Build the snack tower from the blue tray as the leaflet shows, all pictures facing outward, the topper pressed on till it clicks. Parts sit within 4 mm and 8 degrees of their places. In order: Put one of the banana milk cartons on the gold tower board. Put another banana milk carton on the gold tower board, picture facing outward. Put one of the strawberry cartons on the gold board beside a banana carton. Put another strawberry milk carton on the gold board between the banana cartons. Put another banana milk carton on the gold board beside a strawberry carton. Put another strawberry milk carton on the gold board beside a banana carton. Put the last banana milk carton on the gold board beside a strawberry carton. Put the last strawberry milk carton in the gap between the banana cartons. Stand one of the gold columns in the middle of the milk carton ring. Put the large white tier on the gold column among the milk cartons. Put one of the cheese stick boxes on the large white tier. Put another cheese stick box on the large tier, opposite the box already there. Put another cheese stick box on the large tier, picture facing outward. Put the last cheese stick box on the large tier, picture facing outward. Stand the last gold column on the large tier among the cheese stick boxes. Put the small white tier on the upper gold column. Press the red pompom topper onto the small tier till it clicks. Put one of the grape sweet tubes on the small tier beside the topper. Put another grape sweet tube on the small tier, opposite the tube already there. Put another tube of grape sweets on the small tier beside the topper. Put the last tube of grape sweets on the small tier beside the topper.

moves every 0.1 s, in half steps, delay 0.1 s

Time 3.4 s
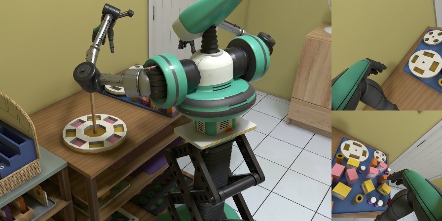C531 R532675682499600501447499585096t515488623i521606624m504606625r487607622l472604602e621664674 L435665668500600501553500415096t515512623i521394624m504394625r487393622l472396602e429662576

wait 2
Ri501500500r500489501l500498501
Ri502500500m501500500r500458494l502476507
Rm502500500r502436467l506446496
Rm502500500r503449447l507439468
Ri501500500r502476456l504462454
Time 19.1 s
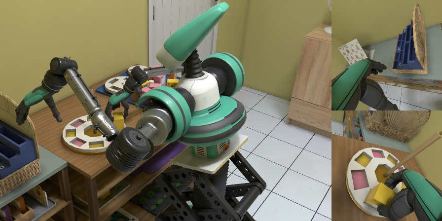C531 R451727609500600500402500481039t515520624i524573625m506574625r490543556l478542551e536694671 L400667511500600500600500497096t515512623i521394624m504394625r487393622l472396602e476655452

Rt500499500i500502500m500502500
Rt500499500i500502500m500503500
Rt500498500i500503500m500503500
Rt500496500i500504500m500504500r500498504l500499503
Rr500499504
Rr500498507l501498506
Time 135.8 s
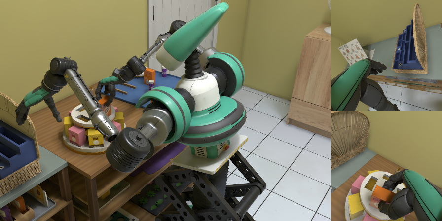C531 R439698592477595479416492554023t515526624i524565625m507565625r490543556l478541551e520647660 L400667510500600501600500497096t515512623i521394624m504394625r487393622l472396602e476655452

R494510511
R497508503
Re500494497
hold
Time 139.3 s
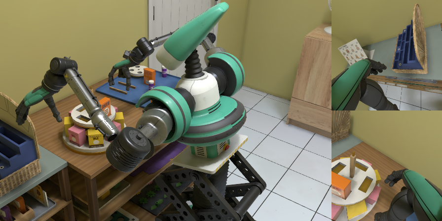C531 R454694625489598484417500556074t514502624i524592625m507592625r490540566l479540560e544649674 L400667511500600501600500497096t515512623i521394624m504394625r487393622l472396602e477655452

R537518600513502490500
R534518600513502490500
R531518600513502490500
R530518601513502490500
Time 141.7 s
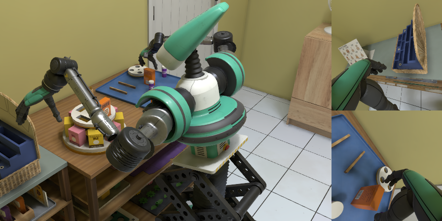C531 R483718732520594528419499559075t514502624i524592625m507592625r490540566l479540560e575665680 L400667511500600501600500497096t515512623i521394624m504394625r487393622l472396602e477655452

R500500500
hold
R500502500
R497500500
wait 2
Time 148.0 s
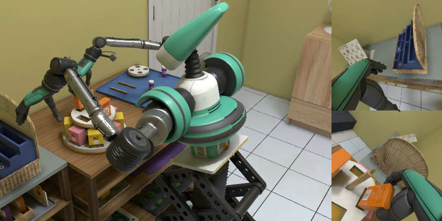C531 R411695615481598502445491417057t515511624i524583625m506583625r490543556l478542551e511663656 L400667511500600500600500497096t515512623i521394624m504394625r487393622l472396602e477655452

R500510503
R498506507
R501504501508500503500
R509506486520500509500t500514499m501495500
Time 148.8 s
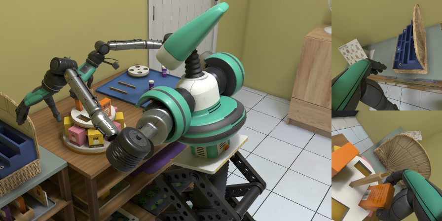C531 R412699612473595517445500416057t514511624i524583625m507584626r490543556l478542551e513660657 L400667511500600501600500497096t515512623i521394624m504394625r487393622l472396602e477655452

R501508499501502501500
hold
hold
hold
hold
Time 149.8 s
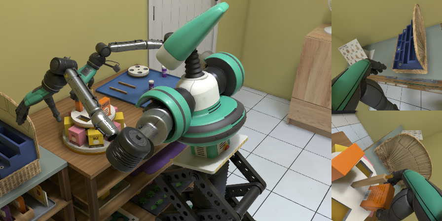C531 R412700612472594518445500417059t514510624i524583625m507584626r490543556l478542551e513660658 L400667511500600500600500497096t515512623i521394624m504394625r487393622l472396602e477655452

Rt500498500i500502500m500503500
Rt500495500i500504500m500505500r500499501l500499501
Rt501496500m500503500r500499502
Rr500498506l500499504
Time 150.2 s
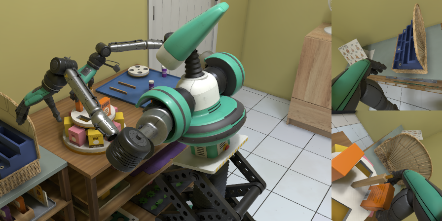C531 R412700612472594518445500417065t514507624i524586625m507588626r490543556l478541551e513660658 L400667511500600500600500497096t515512623i521394624m504394625r487393622l472396602e477655452

Rr500499504l500499504
R500496500t500497500i500503500m499502500r500499506l501499506
R500474500t500496500i500504500m499503500r500499505
R501446501t500504500i500496500m500497500r500499505l501499504
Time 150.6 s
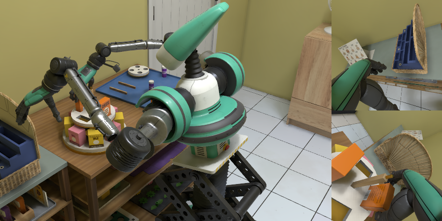C531 R412700612472594518445500417070t515504624i524589625m507589626r490541561l478540555e513659658 L400667511500600500600500497096t515512623i521394624m504394625r487393622l472396602e477655452

R508426509499500499500t500511500i500489500m500490500
R518424522t500512500i500488500m500488500r500500501e511468503
R537446548497500494500t500511500i500489500m500489500e533476524
R556476571496500493500t500503500i499498500m500498499r500500499
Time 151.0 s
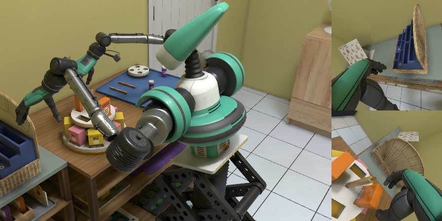C531 R414687614473595518445500417055t515512624i524582625m506582626r490540566l479539559e514655657 L400667511500600501600500497096t515512623i521394624m504394625r487393622l472396602e477655452

R573500580493500490500t500499500i500498500m500498500r499500500
R579510577493500490500t500502500i500498500m500498500r499500500
R583520567493500490500t500504500i500497500m500496500r500500499e575514550
R586530559496500490500t500502500m500498500r501500500
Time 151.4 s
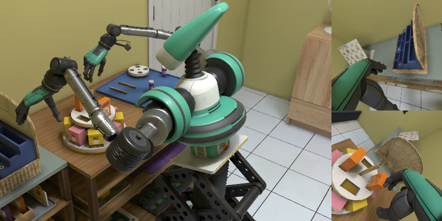C531 R427685628478596514445500417047t515515624i524577625m506578625r490540566l479539559e526656668 L400667511500600501600500497096t515512623i521394624m504394625r487393622l472396602e477655452

R588534555496500490500t500502500i500498500m500498500
R591536552493500490500i500500499m500500499
R591536549493500490500i500501500m500500499
R594536546493500490500i500501500m500501500e586522523
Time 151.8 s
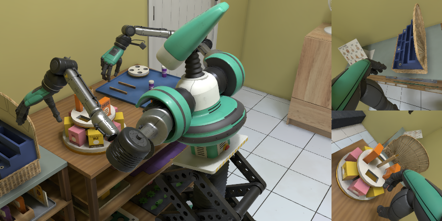C531 R445691640483598511444500417041t515518624i524574625m506575625r491540566l479539559e543660677 L400667511500600501600500497096t515512623i521394624m504394625r487393622l472396602e477655452

R595534542493500490500e584516516
R595534542495500489500
R595538542495500489500
R592540542493500490500
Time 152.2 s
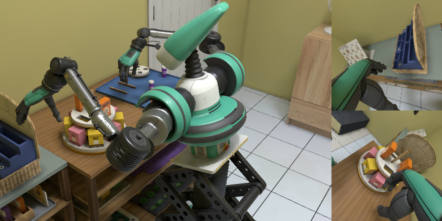C531 R464698649489599507444500417042t515519624i524575625m506576625r491540566l479539559e561665681 L400667511500600501600500497096t515512623i521394624m504394625r487393622l472396602e477655452

R592542542493500490500
R588544543493500490500
R580550540495500491500
R566554537496500493500
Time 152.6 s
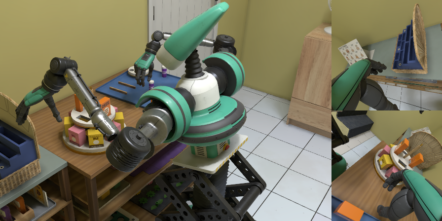C531 R483706658495600503444500417042t515519624i524575625m506576625r491540566l479539559e578670680 L400667511500600501600500497096t515512623i521394624m504394625r487393622l472396602e477655452

R542554524497500494500
R518550510
R504532502
hold
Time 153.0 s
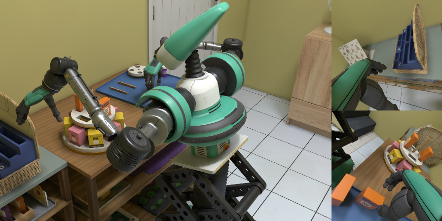C531 R492716663498600500444499417042t515519624i524575625m506576625r491540566l479539559e586673678 L400667511500600501600500497096t515512623i521394624m504394625r487393622l472396602e477655452

hold
hold
R500500500
R500504500
R501518501
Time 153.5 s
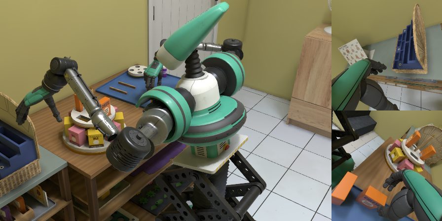C531 R492719663499600501444500417042t515519624i524575625m506576625r491540566l479539559e586673678 L400667511500600500600500497096t515512623i521394624m504394625r487393622l472396602e477655452

R503534500e500500500
R503538500
R500532500
R500520500
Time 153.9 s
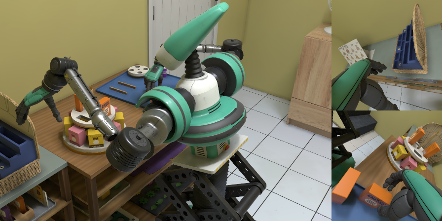C531 R492725664499600501444500417042t515519624i524575625m506576625r491540566l479539559e586673678 L400667511500600500600500497096t515512623i521394624m504394625r487393622l472396602e477655452

hold
hold
Rt500503500i500498500m500497500
Rt500509500i500492500m500492500
Rt500512500i500488500m500488500
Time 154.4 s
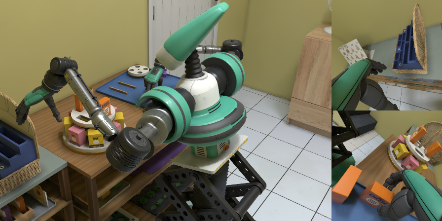C531 R492727664499600501444500417039t515520624i524574625m506574625r491540566l479539559e586674678 L400667511500600501600500497096t515512623i521394624m504394625r487393622l472396602e477655452

Rt500511500i500488500m500489500
Rt500503499i500499499m500498499
Rt501508497i499499499m500499498r499500498l500501498
Rt502514495i499497498m500497497r500500497l501500497
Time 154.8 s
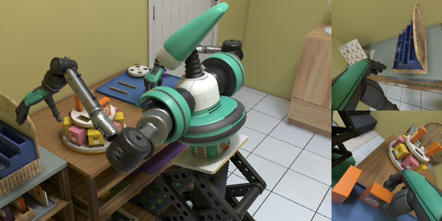C531 R492727664499600501444500417025t515526625i524567625m506567625r491540566l479539559e586674678 L400667511500600501600500497096t515512623i521394624m504394625r487393622l472396602e477655452

Rt501512497l501500497
R500496500i499494499m500494499r500500497l501500497
R500480500i499493499r500500497
R499462499l500500498
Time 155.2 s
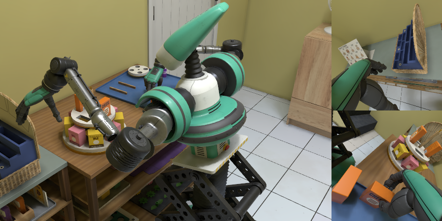C531 R492727664499600501444500417023t515529624i524568625m507567625r491540563l479539556e586674678 L400667511500600500600500497096t515512623i521394624m504394625r487393622l472396602e477655452

R488444490m499494498r500500497l500500498
R474436481499500501500
R451438466498498504500i499495498r500501497l500501498
R436444456497498506500
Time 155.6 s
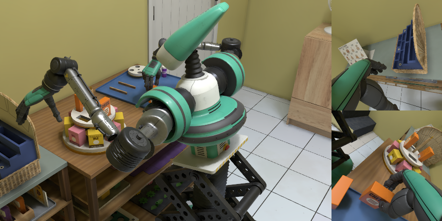C531 R489715661498600500444499417023t515528624i523567625m506567625r491540559l479539553e584672679 L400667511500600500600500497096t515512623i521394624m504394625r487393622l472396602e477655452

R426452446497498506500e433482511
R425456444497500506500m500495498r499501499l500501499e430480508
R424458443496500507500e428484505
R424460443496498507500e428490502
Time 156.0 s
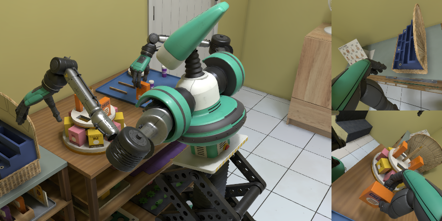C531 R474705650495600498445495417023t515528624i523567625m506566625r490541557l479541552e571669681 L400667511500600500600500497096t515512623i521394624m504394625r487393622l472396602e477654452

R421460446497498508500t500511497r500501499l500501499e425486497
R422460444497500508500e427484492
R424462443497500508500e428482488
R425464444497498508500e424484484
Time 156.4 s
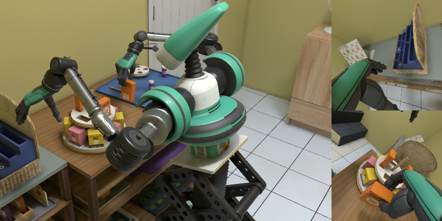C531 R458697638490599495446490416023t515528624i523567625m506567625r490542556l478542551e555666680 L400667511500600500600500497096t515512623i521394624m504394625r487393622l472396602e477655452

R421464446497498508500e424484478
R422470444496500507500e426488474
R428478447496500507500e433492473
R438492454498500507500e443498474
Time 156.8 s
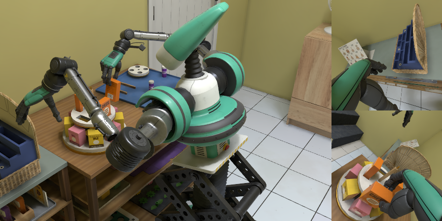C531 R441691626486599492448486416023t515528624i523567625m506567625r490542556l478542551e539663676 L400667511500600500600500497096t515512623i521394624m504394625r487393622l472396602e477655452

R457510469498500507500e462506483
R476520484498500504500e482510492
R492518494
hold
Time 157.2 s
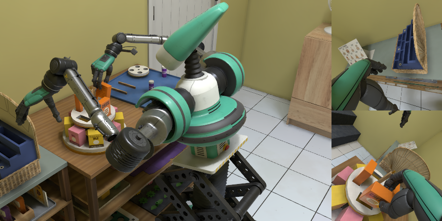C531 R433693620483598491448484416023t515528624i523567625m506567625r490542556l478542551e530663672 L400667511500600500600500497096t515512623i521394624m504394625r487393622l472396602e476655452

hold
R501500501
hold
R501506501500498500500
R501510501499496499500
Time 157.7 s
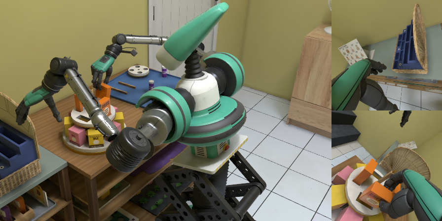C531 R433693620482598491448483416023t515528624i523567625m506567625r490542556l478542551e530664672 L400667511500600501600500497096t515512623i521394624m504394625r487393622l472396602e476655452

R501512501499496499500
R501510501
R506508500
R507506502501500499500
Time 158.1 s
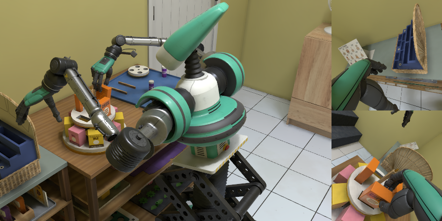C531 R434696620483598490450483415023t515528624i523567625m506567625r490542556l478542551e530665672 L400667511500600500600500497096t515512623i521394624m504394625r487393622l472396602e476655452

R496506496507500487500
R481508488513500476500
R475510485513500473500
R481512488510500482500
